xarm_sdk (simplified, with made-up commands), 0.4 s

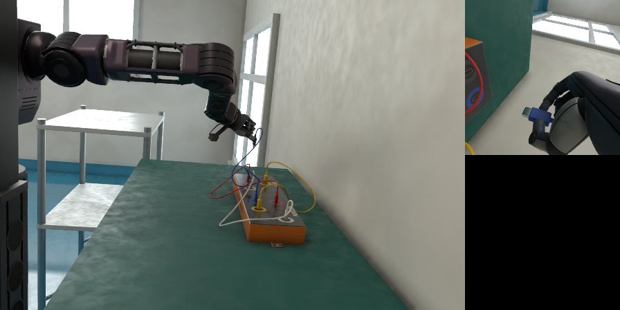R 436 -611 167, 11 -83 -54, 99 13 0, 5, tips 14 27 91, 15 50 93, 6 38 52, -9 36 47, -18 35 42. Base. Camera -858 -510 376, 98 -2 -20, -1 -100 9
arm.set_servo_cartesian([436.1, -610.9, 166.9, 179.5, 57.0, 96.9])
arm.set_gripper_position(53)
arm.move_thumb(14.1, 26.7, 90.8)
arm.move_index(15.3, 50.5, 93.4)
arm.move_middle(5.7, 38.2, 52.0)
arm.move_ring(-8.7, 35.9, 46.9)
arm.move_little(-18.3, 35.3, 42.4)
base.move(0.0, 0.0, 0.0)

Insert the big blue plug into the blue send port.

arm.set_servo_cartesian([457.4, -650.0, 97.6, 179.9, 59.8, 94.0])
arm.set_gripper_position(0)
arm.move_thumb(17.6, 51.5, 71.5)
arm.move_index(22.4, 21.1, 65.2)
arm.move_middle(5.7, 38.1, 51.2)
arm.move_ring(-9.1, 36.6, 46.1)
arm.move_little(-18.2, 35.6, 42.2)
base.move(0.0, 0.1, 0.0)
